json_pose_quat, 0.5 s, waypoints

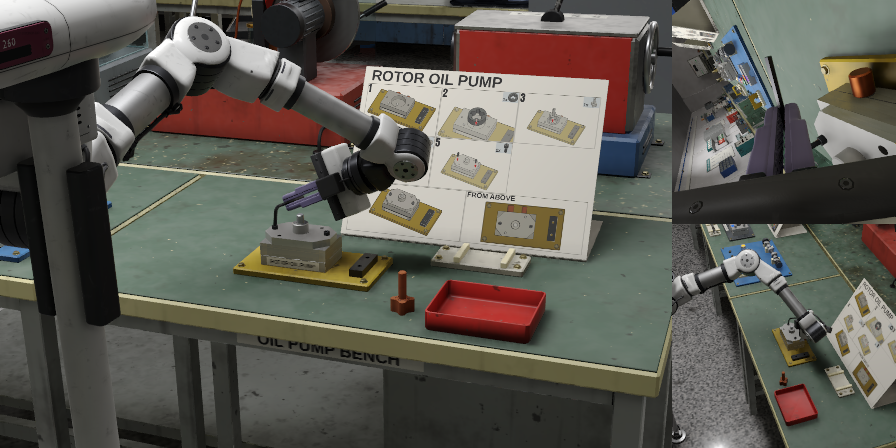R 770 -40 946, -6 90 -44, -11 -44 -89, 4. Base. Camera -720 -910 1552, 83 44 -35, 46 -89 -2
{"arm": {"position": [0.770, -0.040, 0.946], "rotation": [0.526, -0.848, 0.032, 0.053], "gripper": 0.004}, "base": [0.000, 0.000, 0.000]}

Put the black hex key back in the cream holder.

{"arm": {"position": [0.766, -0.042, 0.995], "rotation": [0.454, -0.889, -0.052, 0.030], "gripper": 0.000}, "base": [0.000, 0.000, -0.001]}
